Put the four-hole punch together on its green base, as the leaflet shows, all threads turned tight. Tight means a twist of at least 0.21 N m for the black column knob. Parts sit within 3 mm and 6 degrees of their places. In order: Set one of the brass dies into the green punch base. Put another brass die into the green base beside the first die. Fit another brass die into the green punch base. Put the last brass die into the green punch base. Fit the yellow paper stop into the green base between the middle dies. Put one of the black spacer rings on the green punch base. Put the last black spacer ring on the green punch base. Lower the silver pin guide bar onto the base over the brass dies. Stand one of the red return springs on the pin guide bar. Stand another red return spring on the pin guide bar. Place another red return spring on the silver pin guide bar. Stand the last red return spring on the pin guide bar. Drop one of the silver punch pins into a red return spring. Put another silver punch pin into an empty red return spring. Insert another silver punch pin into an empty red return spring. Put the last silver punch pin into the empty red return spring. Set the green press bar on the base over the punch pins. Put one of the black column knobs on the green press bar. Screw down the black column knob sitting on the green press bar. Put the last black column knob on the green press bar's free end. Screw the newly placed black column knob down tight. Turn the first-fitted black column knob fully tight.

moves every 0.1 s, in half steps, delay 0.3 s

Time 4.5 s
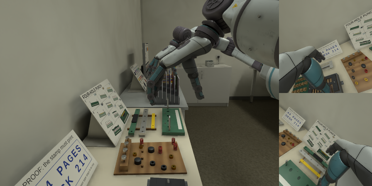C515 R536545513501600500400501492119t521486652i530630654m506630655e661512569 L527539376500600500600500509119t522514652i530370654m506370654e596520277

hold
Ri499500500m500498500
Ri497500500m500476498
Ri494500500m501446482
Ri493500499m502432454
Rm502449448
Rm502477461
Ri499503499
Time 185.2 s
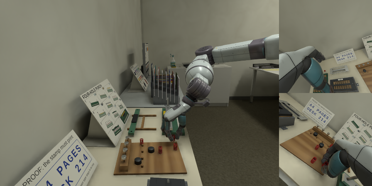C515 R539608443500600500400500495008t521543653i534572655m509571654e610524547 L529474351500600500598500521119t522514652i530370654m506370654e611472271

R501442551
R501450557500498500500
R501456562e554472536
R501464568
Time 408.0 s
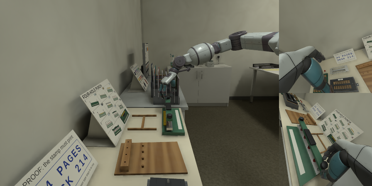C515 R549591553500600501416500445037t521529653i534587655m509587655e676502575 L529474352500600500598500521119t522514652i530370654m506370654e611473271

R497502500499458499500
hold
hold
Rt500503500i500495500m500497500
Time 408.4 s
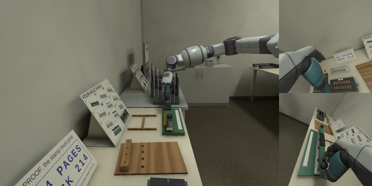C515 R548591553499600500454499411037t521529653i534587655m509587655e666510574 L529474352500600499598500521119t522514652i530370654m506370654e611473271

Rt500505500i500494500m500495500
Ri500494500m500495500
Rt500504500i500495500m500495500
Rt500504500m500496500
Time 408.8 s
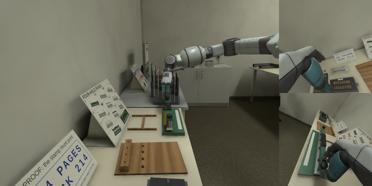C515 R549591553500600500456500410034t521530653i534584655m509585655e664512574 L529474351500600500598500521119t522514652i530370654m506370654e611473272

Ri500498499
Rt500501500i500497499
Rt501505499i499495499m500498499
Rt501508498i499493498m500497498
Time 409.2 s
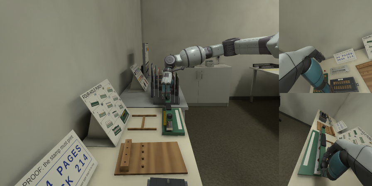C515 R548591553500600500455500410024t521535653i534580655m509579655e664512574 L529474351500600500598500521119t522514652i530370654m506370654e611473271

Rt501507498
R501500501500516500500t501508498i499493498m500496499
R501500501500552500500
R501498501500578500500t501509498i499493499
R503498500499576501500t501511498i499492499
R501500501499566501500i499491498m500496498
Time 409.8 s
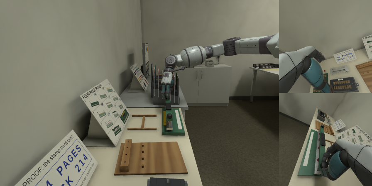C515 R548591553500600500448500415022t521536653i534579655m509577654e665511574 L529474352500600500598500521119t522514652i530370654m506370654e611473271

R500500500499560501500t502510498i498492498
R500500500501556501500t502507498i498494498m500497499e527478501
R500500500501552501500t503505499i499495499m500499500
R500500500500550503500t502503499i499496499m500500501
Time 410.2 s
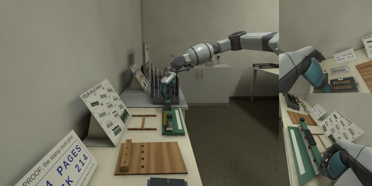C515 R549591553501600500412501453021t520536653i535578655m509577654e675502575 L529474351500600500598500521119t522514652i530370654m506370654e611473271

R500500500499550501500i499497499
R500500500500552500500t502503500
R500502500500554500500t502502500m500500499
R500500500501556501500
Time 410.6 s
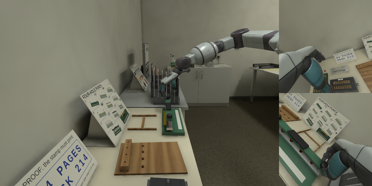C515 R549591553500600500401500489022t521535653i534578655m509578655e679498575 L529474352500600500598500521119t522514652i530370654m506370654e611473272

R500500500501560501500t501503499
R499500499500570500500t501504499
R500500500500582500500t501506499m500499500
R499500499501592499500t502508498i500495498m500498499
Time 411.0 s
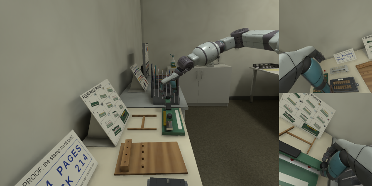C515 R549591553500600500404500528023t521534654i534578655m509578654e679498575 L529474351500600500598500521119t522514652i530370654m506370654e611473272

R497500500501600499500t502510498m500497499
R497502500500602497500i499495499
R497500500500602497500t503509498i499496499e408576478
R499500499501574496500t502504499i500499500m500499500
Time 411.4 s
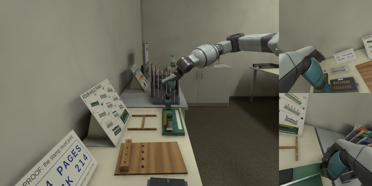C515 R549591553499600499438500578022t521534653i534577655m509577654e672505575 L529474352500600499598500521119t522514652i530370654m506370654e611473272

R499500499504534496500t501500500i500501500m500501500
Rt501500500m500501500
R500500500t502500500i500502500m500502500
Rt502500500i500502500
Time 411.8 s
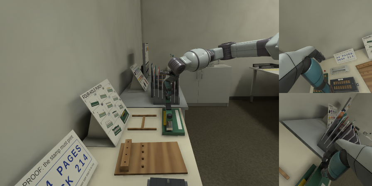C515 R549591553498600499493500600023t519534653i534577655m509577654e657519572 L529474352500600499598500521119t522514652i530370654m506370654e611473272

Rt501499500i500503500m500503500
Rt501495500i500507500m500506500
Rt501494500i500507500m500507501
Rt501496500i500506500
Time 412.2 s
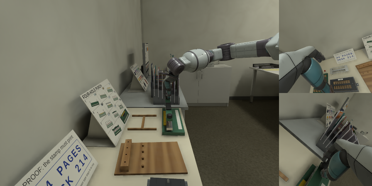C515 R549591553499600501494499600026t520532653i534579655m509579654e655520571 L529474351500600500598500521119t522514652i530370654m506370654e611473272

Rt501500500
Rt501502500m500502500
Rm500501500
hold
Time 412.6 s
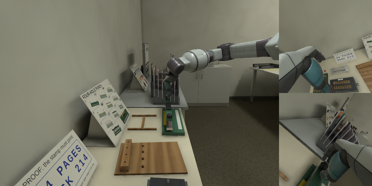C515 R549591553500600501494499600038t521527653i534585655m509585654e655520571 L529474352500600500598500521119t522514652i530370654m506370654e611473272

Rt500501500
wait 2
R500500500500456500500
R499500501500410500500
R503498503500388500500
R504496501499388501500
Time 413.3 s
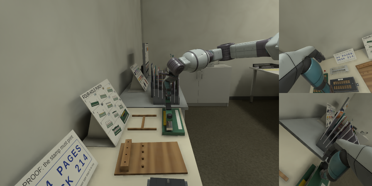C515 R549591553500600501494499600037t521529653i534587655m509587655e655520571 L529474352500600500598500521119t522514652i530370654m506370654e611473272

R503496500497400503500
R500498500497412503500
R499500501497422503500
R500500503497434503500
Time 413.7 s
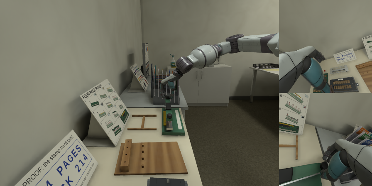C515 R549591553502600501424501565037t521529653i534587655m509587655e671507575 L529474352500600500598500521119t522514652i530370654m506370654e611473272

R501498501497444503500
R501498501499448501500
R499498501499450501500
R499500501499450501500
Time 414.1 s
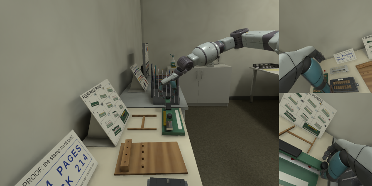C515 R549592553501600501401501517037t521529653i534587655m509587655e679498575 L529474351500600500598500521119t522514652i530370654m506370654e611473271

R499502501499450501500
R499500501499450499500
R499500501499452499500
R499500501499448499500
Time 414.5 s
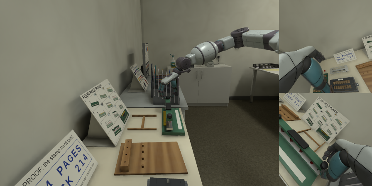C515 R549591553500600501402500480037t521529653i534587655m509587655e679497575 L529474351500600500598500521119t522514652i530370654m506370654e611473272

R499500501500438500500
R499500499500428500500
R499498499499436499500
R497500500499464499500
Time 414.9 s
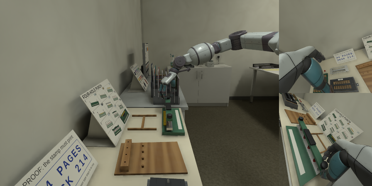C515 R549591553500600501416501446037t521529653i534587655m509587655e676501575 L529474352500600500598500521119t522514652i530370654m506370654e611473272

R499500501
hold
hold
hold
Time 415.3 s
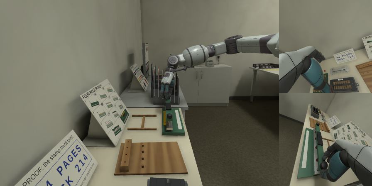C515 R548591553499600500441500420037t521529653i534587655m509587655e669508574 L528474352500600499598500521119t522514652i530370654m506370654e611473272

R500502500497500500500
R500504503494500503500t500502500i500498500m500498500
R501504501t500506500i500495500m500495500
R501502501m500495500
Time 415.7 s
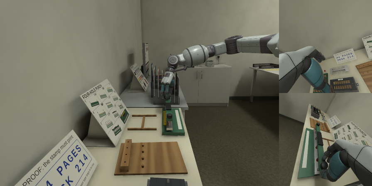C515 R549591553500600500440500420037t521529653i534587655m509587655e669509574 L529474351500600500598500521119t522514652i530370654m506370654e611473272

Rt500505500i500495500m500495500
Rt500504500i500495500m500495500
Rt500504500i500495500m500495500
Rt500499500i499500500m500495500
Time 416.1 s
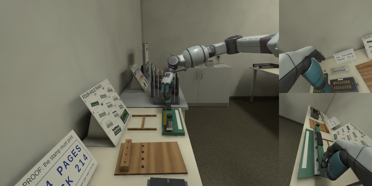C515 R549592553498600498440497420027t522534653i534582655m509582655e669508574 L529474352500600500598500521119t522514652i530370654m506370654e611473272

Rt500505499i499497499m500498499
Rt501516496i499492498m500494497
Rt502522494i499489497m499492496
R500500500
Rt502521494i498489497m499491497
hold
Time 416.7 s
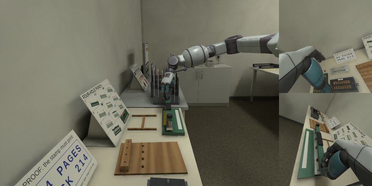C515 R549592553498600498440497420021t522537653i534579655m509577654e669508574 L529474352500600500598500521119t522514652i530370654m506370654e611473272

hold
R499502499500512500500
R499502499500522500500
R500502500500528500500t502522493i498489497m500491496
R500502500500528500500t503525492i498488496m500490496
R500502500500528500500t503522493i498489497m500491496
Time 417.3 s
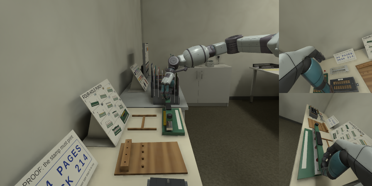C515 R549592553498600498436497423020t521537653i534579655m508577654e670508575 L529474352500600500598500521119t522514652i530370654m506370654e611473272

R499502499499528501500t502520494i498490497m500492497
R499502499499530501500t503523493i498489497m500490496
R499502499501530501500t504526491i498487496m500489495
R499502499501528501500t504529490i498486496m499488495
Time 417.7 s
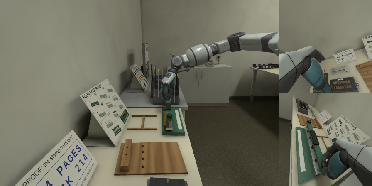C515 R549592553498600498422498438020t521537653i534578655m509577654e674504575 L529474351500600500598500521119t522514652i530370654m506370654e611473272

R500502500500528500500
R499502501500528500500t505529490
R499502501500530500500
R497502500500530500500
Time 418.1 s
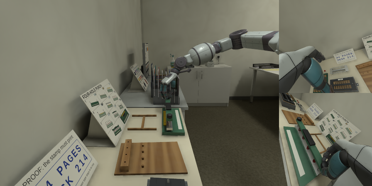C515 R549592553498600499412497453019t520537653i534578655m509577654e677500575 L529474352500600500598500521119t522514652i530370654m506370654e611473272

R497502500500528500500
R497502500500528500500
R497502500500528500500
R497502500501528501500
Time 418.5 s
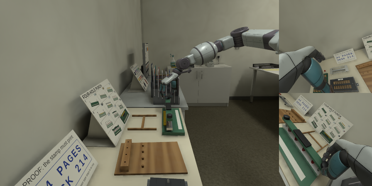C515 R549592553498600499403498475019t520537653i535577655m508576654e679496575 L529474351500600500598500521119t522514652i530370654m506370654e611473272

R499502501501530501500
R499502501500530500500
R497502500500528500500
R497502500501528499500
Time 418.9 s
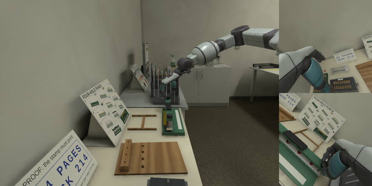C515 R549592553497600500400497495019t520537653i534577655m508576654e679494575 L529474352500600500598500521119t522514652i530370654m506370654e611473272

R497502500501530499500
R497502500500530500500t507529490i497487495
R496502502500530500500
R497500503501530499500
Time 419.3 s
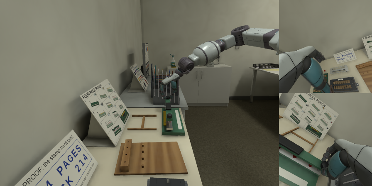C515 R549592553497600500401497516019t520537653i534577655m508576654e679494575 L529474352500600500598500521119t522514652i530370654m506370654e611473272

R497500503503530500500
R496502502503528500500
R496500502500528500500
R497500503500530500500
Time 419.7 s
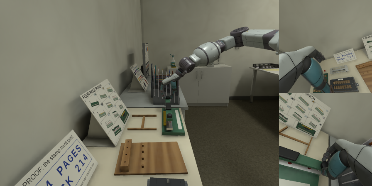C515 R549592553497600501407497537019t520537653i534577654m508576654e678496575 L529474351500600500598500521119t522514652i530370654m506370654e611473272

R497500503501530499500
R497500503501530499500
R497500503501528499500
R497500503501518499500
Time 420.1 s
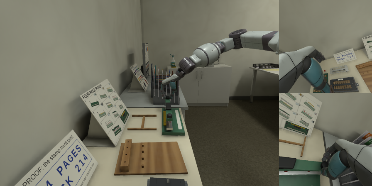C515 R549592553497600501417497555019t520537653i534577654m508576654e676499575 L529474351500600500598500521119t522514652i530370654m506370654e611473272

hold
Rt508530490
hold
R497500503500502500500
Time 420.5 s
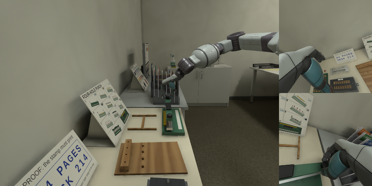C515 R549592553498600502426497567019t520537653i534577654m508576654e673503575 L529474351500600500598500521119t522514652i530370654m506370654e611473272

R497500503500512500500
R497500503500524500500
R497502503501530499500
R497500503501530499500
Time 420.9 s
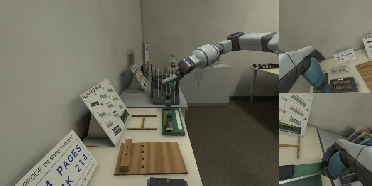C515 R549592553498600502427497568019t520537653i534577654m508576654e673503575 L529474352500600500598500521119t522514652i530370654m506370654e611473272

R497500503501530499500
R497502503500530500500t509530490
R497500503500530500500
R497500503501530499500
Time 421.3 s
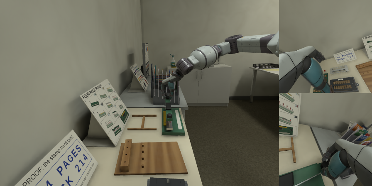C515 R549592553498600502442497581019t520537653i534577654m508576654e669508574 L529474351500600500598500521119t522514652i530370654m506370654e611473272

R497500503500530497500t512530489
R497500503501530499500
R500500500500500500500t516530490
hold
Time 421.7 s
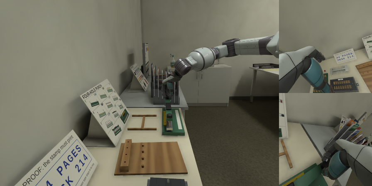C515 R549592552498600502459497591019t516537653i534577654m508576654e664513574 L529474351500600500598500521119t522514652i530370654m506370654e611473272

hold
hold
Rt517530489i497486495
Rt514528491i497487496
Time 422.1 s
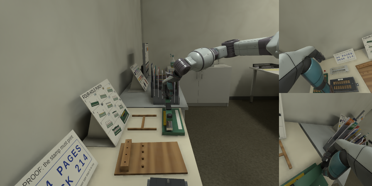C515 R549592552499600502461498592018t516538653i534577654m508576654e663515573 L529474352500600500598500521119t522514652i530370654m506370654e611473272

Rt508514497i498494498m500495498
Rt500499500i501500500m500499500
Ri500501500m500501500
Rt500499500
Ri500501500m500501500
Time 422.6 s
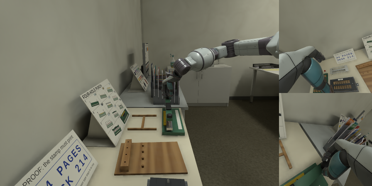C515 R549592552499600502461498592019t516538653i534577654m508576654e663515573 L529474352500600500598500521119t522514652i530370654m506370654e611473272

Rt500499500i500502500m500501500
Rt501495500i500506500m500506500
Rt504491500i499509500m500510500
Rt505493500m501510500
Rm501505500
